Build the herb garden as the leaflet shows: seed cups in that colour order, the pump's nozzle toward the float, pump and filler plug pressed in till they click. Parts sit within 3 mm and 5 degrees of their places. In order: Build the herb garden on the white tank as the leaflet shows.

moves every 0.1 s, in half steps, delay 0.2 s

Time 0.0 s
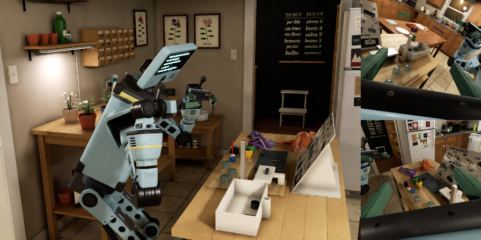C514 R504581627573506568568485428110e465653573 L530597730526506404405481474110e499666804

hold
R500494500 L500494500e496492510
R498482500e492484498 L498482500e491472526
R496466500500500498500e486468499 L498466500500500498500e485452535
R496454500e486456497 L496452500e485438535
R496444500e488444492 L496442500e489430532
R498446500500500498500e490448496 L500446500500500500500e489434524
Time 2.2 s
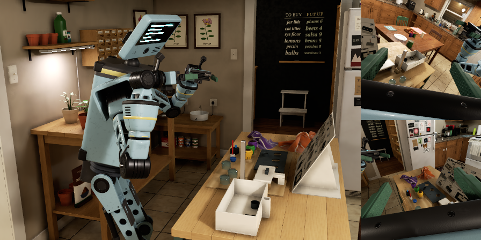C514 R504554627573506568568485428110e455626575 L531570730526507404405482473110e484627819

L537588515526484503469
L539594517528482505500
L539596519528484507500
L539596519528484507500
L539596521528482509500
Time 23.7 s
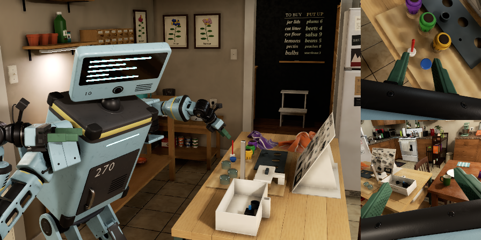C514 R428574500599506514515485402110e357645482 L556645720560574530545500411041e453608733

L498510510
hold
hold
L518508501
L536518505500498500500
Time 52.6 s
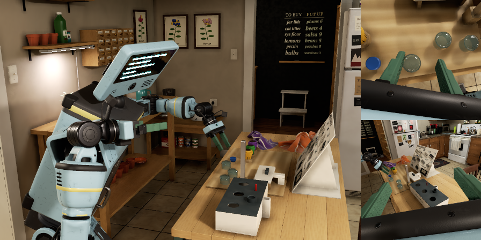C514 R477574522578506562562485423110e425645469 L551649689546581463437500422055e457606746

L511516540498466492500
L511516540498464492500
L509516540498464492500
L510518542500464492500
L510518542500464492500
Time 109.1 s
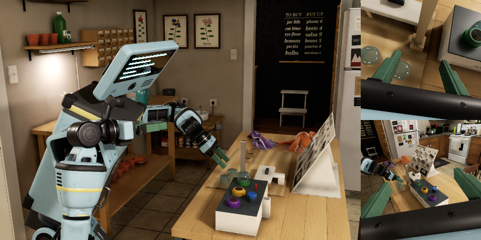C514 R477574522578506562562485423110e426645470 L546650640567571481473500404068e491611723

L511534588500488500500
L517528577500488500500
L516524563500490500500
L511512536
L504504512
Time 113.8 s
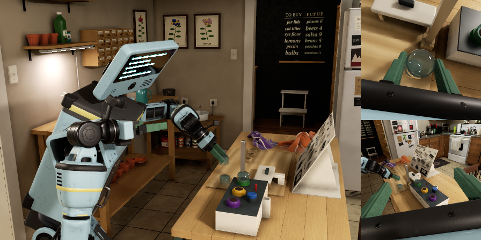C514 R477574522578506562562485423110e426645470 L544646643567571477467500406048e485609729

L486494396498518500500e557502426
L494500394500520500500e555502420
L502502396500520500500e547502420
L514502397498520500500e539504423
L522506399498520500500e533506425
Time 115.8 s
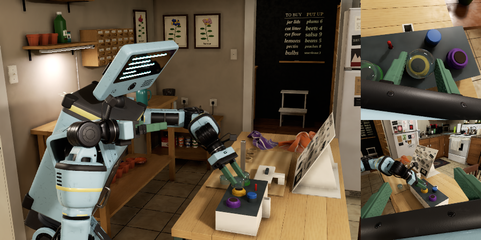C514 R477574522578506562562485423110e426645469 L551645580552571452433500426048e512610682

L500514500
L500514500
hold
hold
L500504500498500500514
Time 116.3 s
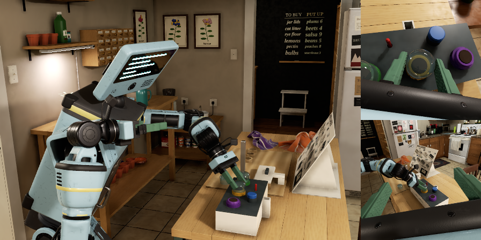C514 R477574522578506562562485423110e426645469 L552650579552571452433500426048e512613682

hold
hold
hold
hold
hold
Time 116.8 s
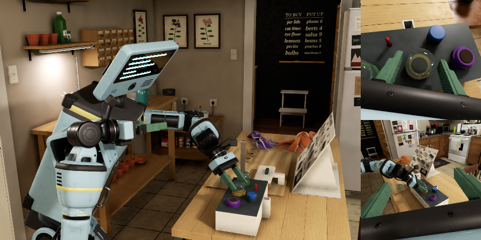C514 R477574522578506562562485423110e426645470 L552650579553570452433499426062e512613682

L498484502
L494466504
L492456506
L492456512502500500506e500468510
L491462534502494500500e497468524
L490470560500486500500
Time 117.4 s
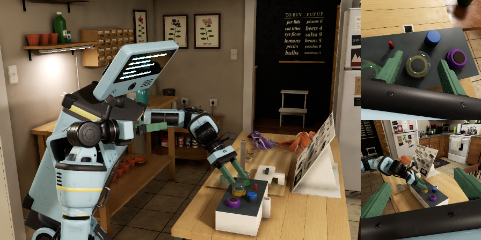C514 R477574522578506562562485423110e426645469 L550643580553570452433499426062e512610683

L487488585500482502500
L486502599500482502500
L486512603502482502500e469502579
L486516603502482500500e463500579
L484522603502482500500
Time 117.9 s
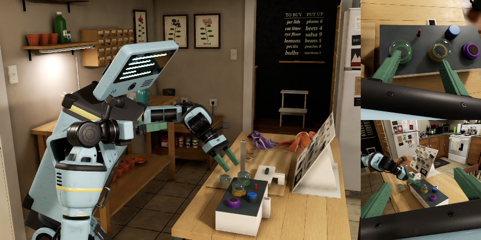C514 R477574522578506562562485423110e426645470 L547639601558571460444499417068e508607697

L484532601502482502500
L485540597500482502500
L485546595500482500500e444516566
L485552591502482500500e444514560
L485554585502482502500e446518552
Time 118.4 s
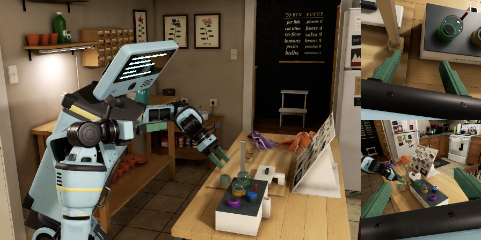C514 R477574522578506562562485423110e426645470 L543645626563571470457500410068e495610718

L487552575500484502500e450516544
L490544560500486500500
L493526536
hold
hold
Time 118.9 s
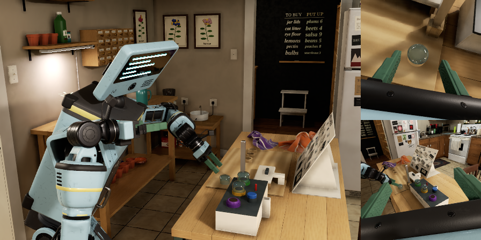C514 R477574522578506562562485423110e426645469 L539660649567572481473500404068e481614732

hold
L516514495
L530530491500498502500
L532540489
L528540489
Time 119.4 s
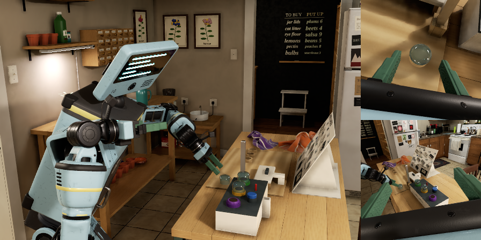C514 R477574522578506562562485423110e426645469 L541662649567572481473500404068e481615732

L520532493
L512524498
L506512498
hold
L500500500
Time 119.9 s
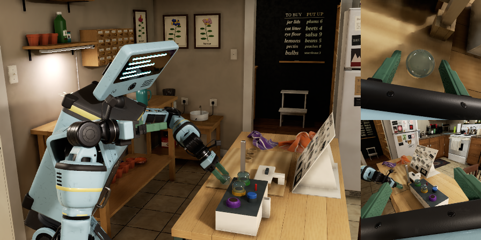C514 R477574522578506562562485423110e426645469 L547670647567572482473500404068e484620728

L500500500500500500477
hold
hold
hold
hold
L500500500500500500496
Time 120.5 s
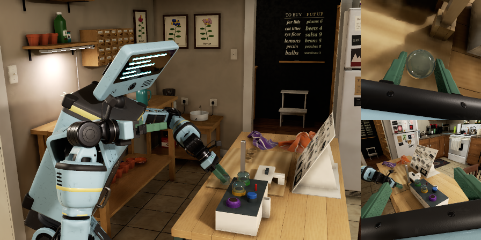C514 R477574522578506562562485423110e426645469 L547671646567572482473500404048e484620728

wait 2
L500484500
L500470500e502480502
L500460500
L500460500
L500476500
L502492500
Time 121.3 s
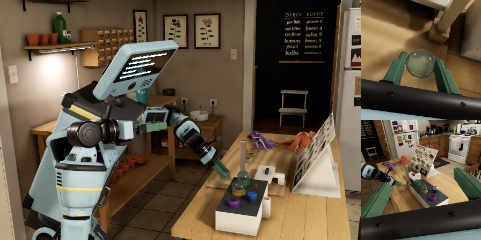C514 R477574522578506562562485423110e426645470 L547664646567572481473500404048e485617728

hold
hold
L499476470500506500500
L496450440500514500500
L495436424500516500500e545472460
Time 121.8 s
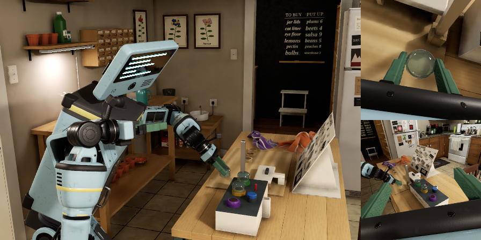C514 R477574522578506562562485423110e426645470 L547662646566572481473500404048e485616729

L495434418500518500500e548468452
L495434414500520500500e548470444
L497438410500520500500e548472436
L497444406500518500500e548472430
L494452400498518500500e543474426
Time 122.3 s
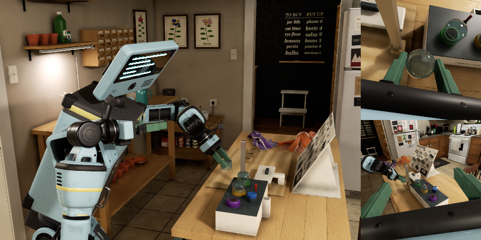C514 R477574522578506562562485423110e426645469 L546644624562572470457500410048e496609717

L492460396498518500500e539478425
L494468396500520500500e535482421
L494482394500520500500e531490417
L492492390498518500500e527496413
L492502390498518500500e521502411
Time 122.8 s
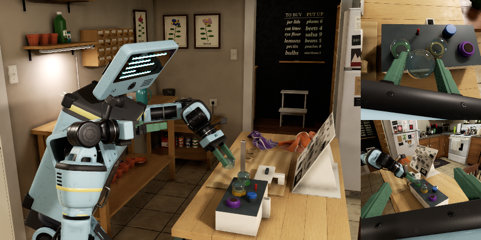C514 R477574522578506562562485423110e426645470 L544633596556573460441500419048e508602696

L494510394500518500500e515506413
L494526400500518500500e509514420
L493540410498518500500e505524426
L494548434498516500500
L496548458500512500500
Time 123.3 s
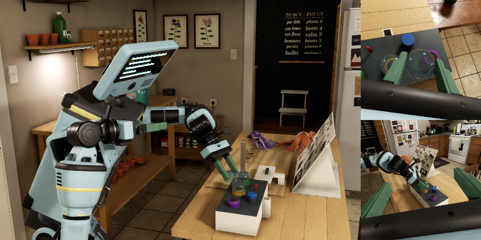C514 R477574522578506562562485423110e426645470 L542637566547573451428499430048e513603672

L499528482
L500512496
hold
hold
hold
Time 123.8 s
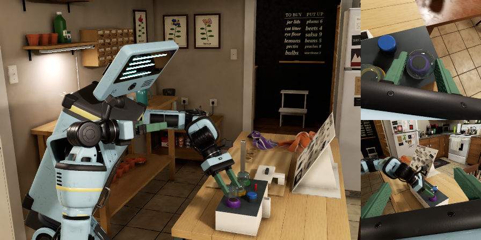C514 R477574522578506562562485423110e426645469 L542644558544573447424499435048e513608664

hold
hold
L500500502
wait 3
L504504494
L506508488498500498500
L506512488
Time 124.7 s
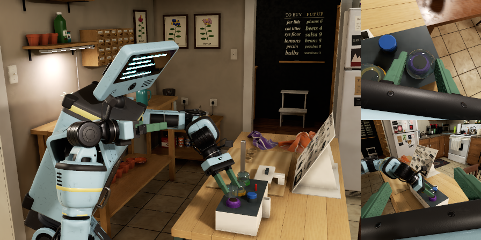C514 R477574522578506562562485423110e426645469 L542644559544573447424499435048e513609664

L504514492498500500500
L502514496
L500514500
L500514500
L500514500
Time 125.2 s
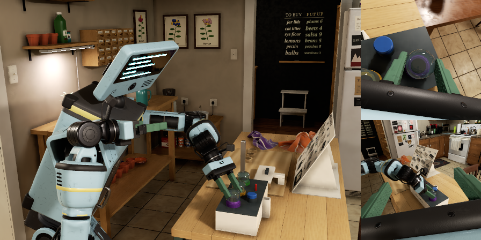C514 R477574522578506562562485423110e426645469 L543648556544572446424498435048e513611662

L500510500
hold
hold
L500504500500500500515
hold
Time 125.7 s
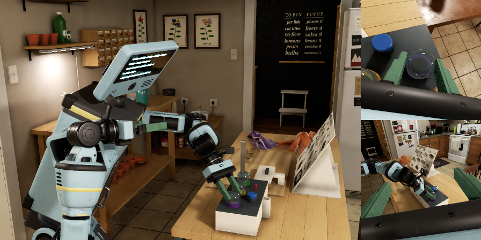C514 R477574522578506562562485423110e426645469 L543650556544572446424499435048e513612662

hold
L500500500
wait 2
L498484502
L496466506
L494456508
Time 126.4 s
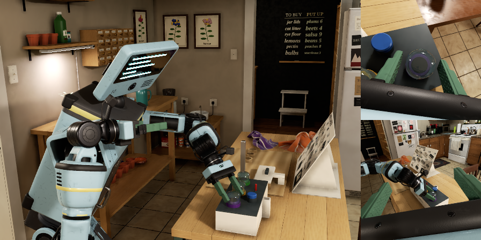C514 R477574522578506562562485423110e426645469 L543650556544572446424499435063e513613663

L492454512500500500497e502468510
L491454532500494500500
L488456556500486500497
L489470578500482500500
L491484592500482498497
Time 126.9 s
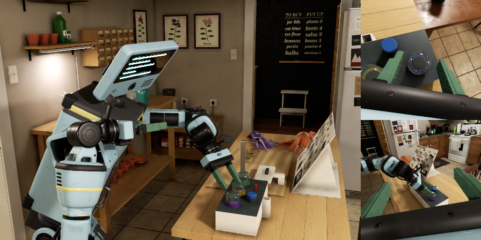C514 R477574521578506562562485423110e426645470 L541639560546571447425499434060e513606666

L500492598500482498500e489494580
L506494598500482498496e485494583
L512494598500482498500e481496581
L514496600500482500500e475500583
L518494597500482500500e471498581
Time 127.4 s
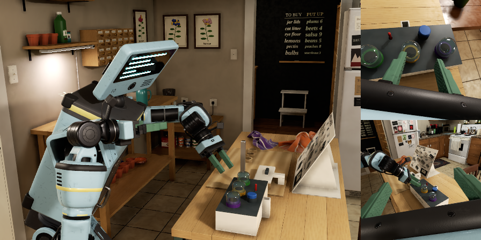C514 R477574522578506562562485423110e426645470 L540634585555570455437499422050e511603686

L522496597500482500500e469498573
L527496595500482498500e465498573
L531492593500482498500
L535492591500482498500
L539496589500484500500
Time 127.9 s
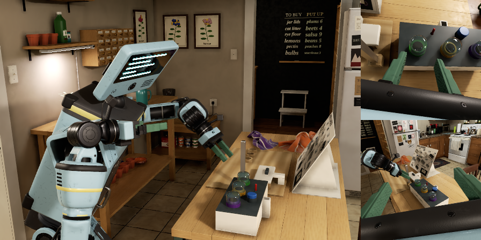C514 R477574522578506562562485423110e426645470 L545632612563569464451499413050e503603708

L539496577500486498500
L534496561500486498500
L521498533e489494514
L506498510
hold
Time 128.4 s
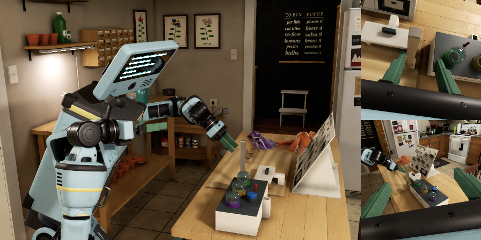C514 R477574522578506562562485423110e426645470 L555631634568568474465500406050e494604721

hold
hold
hold
L512518500
L524534499502500500500
L528538497
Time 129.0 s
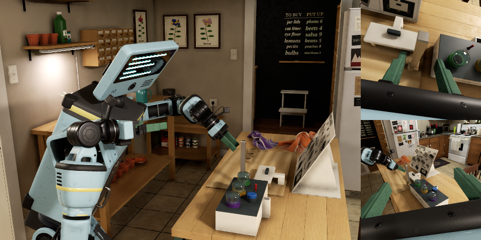C514 R477574522578506562562485423110e426645469 L556631635569568475466500406050e493603722

L528534495
L524528493
L518520495
hold
L502502500
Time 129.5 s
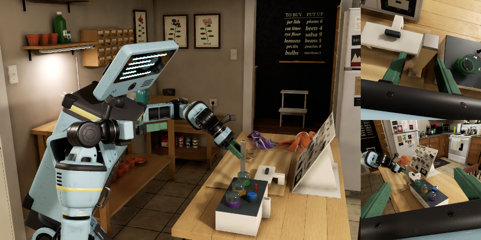C514 R477574522578506562562485423110e426645469 L563640634569568475466501406050e495608719

L500500500500498500460
L500500500500498500460
L500498500500500500460
hold
hold
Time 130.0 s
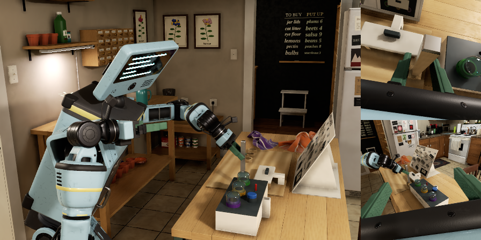C514 R477574522578506562562485423110e426645469 L564641634569568476466501406027e496608718

L500500500
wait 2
L500476500
L500452500e502472500
L500436500e504464496
L500438500e502468498
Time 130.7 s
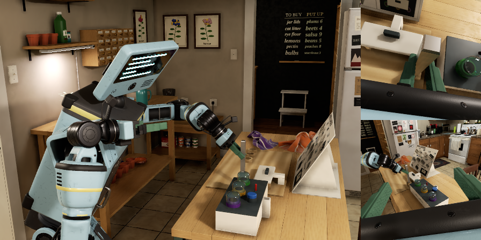C514 R478574522578506562562485423110e426645469 L564639634569568475466500406018e496608718

L500460500
L500486500
hold
hold
L515482471
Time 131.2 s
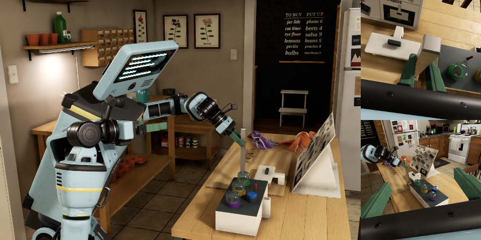C514 R477574522578506562562485423110e426645470 L564627634569568476466501406018e496601717

L530464443
L535458423
L537458413
L533464407e539472409
L531472405
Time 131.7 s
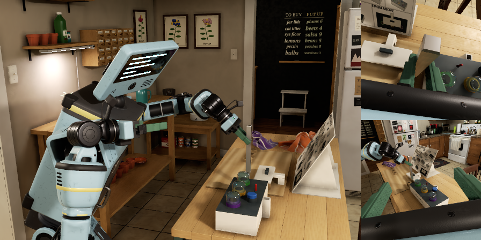C514 R478574522578506562562485423110e426645470 L569621624569569476466500406018e503598707

L526484401
L520494397498500500500
L514496395
L508500396
L496506400
